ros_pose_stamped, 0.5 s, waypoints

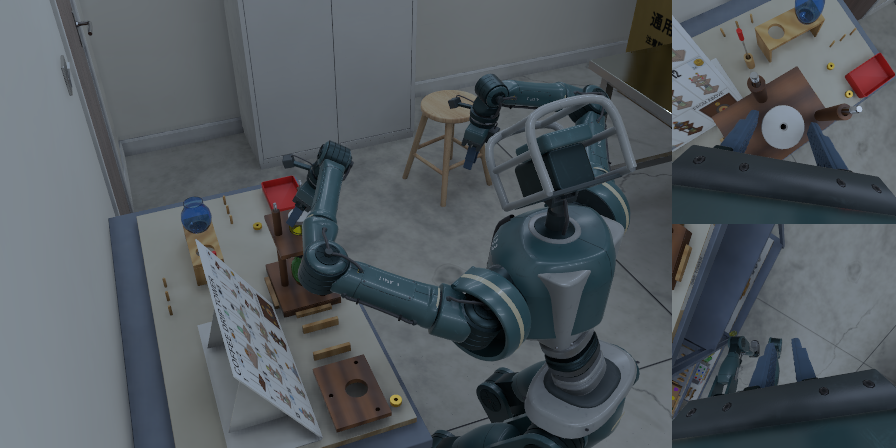R 372 -219 287, 17 4 -98, 26 -96 1, 22. L 584 182 257, 48 14 -87, 28 -96 0, 69. Base. Camera -426 1062 1252, 56 -56 -61, -73 -68 -5
right_pose: {position: {x: 0.3721, y: -0.2190, z: 0.2871}, orientation: {x: -0.987, y: -0.133, z: -0.087, w: 0.006}}
right_gripper: {position: 0.0224}
left_pose: {position: {x: 0.5837, y: 0.1822, z: 0.2573}, orientation: {x: -0.957, y: -0.137, z: -0.255, w: 0.036}}
left_gripper: {position: 0.0689}
base: {forward: 0.0000, left: 0.0000, turn_left: 0.000}

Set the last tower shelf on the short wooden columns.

right_pose: {position: {x: 0.3747, y: -0.2488, z: 0.2572}, orientation: {x: -0.965, y: -0.252, z: -0.069, w: 0.015}}
right_gripper: {position: 0.0408}
left_pose: {position: {x: 0.5721, y: 0.2073, z: 0.2826}, orientation: {x: -0.970, y: -0.060, z: -0.237, w: 0.015}}
left_gripper: {position: 0.0389}
base: {forward: 0.0001, left: -0.0001, turn_left: 0.000}
